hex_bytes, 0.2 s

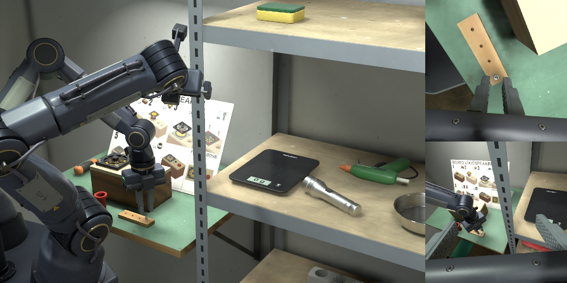R -77 395 1215, 7 50 87, 99 9 -13, 110. L -202 823 1480, 0 100 0, 90 0 43, 17. Base. Camera 876, -1 39 92, 100 2 0

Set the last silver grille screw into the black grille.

800800800800800800000801807891800800800D88800800800
